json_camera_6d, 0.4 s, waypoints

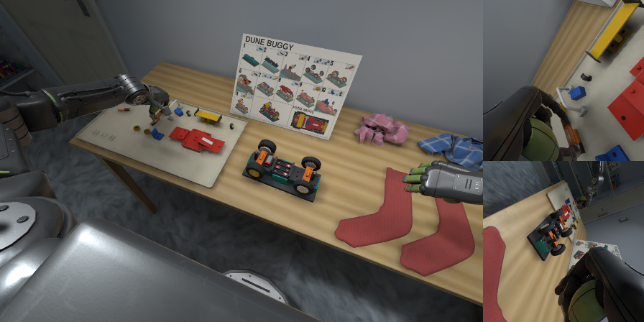R 420 69 521, 1 14 99, -94 -34 5, 0, tips 21 44 80, 17 48 124, 6 43 75, -10 40 66, -22 39 60. L -313 -184 795, -33 42 84, -41 74 -53, 30, tips 15 -17 124, 15 -78 125, 6 -45 63, -10 -42 56, -22 -42 51. Base. Head 22 55. Camera 625, 0 -58 -82
{"right": {"position": [0.420, 0.069, 0.521], "rotation": [-0.348, 0.929, -0.127, -0.938, -0.344, 0.054], "gripper": 0.000, "thumb": [0.021, 0.044, 0.080], "index": [0.017, 0.048, 0.124], "middle": [0.006, 0.043, 0.075], "ring": [-0.010, 0.040, 0.066], "little": [-0.022, 0.039, 0.060]}, "left": {"position": [-0.313, -0.184, 0.795], "rotation": [0.847, 0.526, 0.074, -0.413, 0.739, -0.532], "gripper": 0.030, "thumb": [0.015, -0.017, 0.124], "index": [0.015, -0.078, 0.125], "middle": [0.006, -0.045, 0.063], "ring": [-0.010, -0.042, 0.056], "little": [-0.022, -0.042, 0.051]}, "base": [0.000, 0.000, 0.000], "head": [0.388, 0.955]}

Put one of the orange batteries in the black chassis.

{"right": {"position": [0.421, 0.069, 0.522], "rotation": [-0.348, 0.929, -0.127, -0.937, -0.344, 0.053], "gripper": 0.000, "thumb": [0.021, 0.045, 0.080], "index": [0.017, 0.047, 0.125], "middle": [0.006, 0.044, 0.075], "ring": [-0.010, 0.040, 0.066], "little": [-0.022, 0.039, 0.060]}, "left": {"position": [-0.175, -0.140, 0.740], "rotation": [0.965, 0.104, 0.242, 0.058, 0.813, -0.580], "gripper": 0.014, "thumb": [0.016, -0.025, 0.123], "index": [0.016, -0.070, 0.124], "middle": [0.006, -0.045, 0.063], "ring": [-0.010, -0.042, 0.056], "little": [-0.022, -0.042, 0.051]}, "base": [0.000, 0.000, 0.000], "head": [0.388, 0.955]}
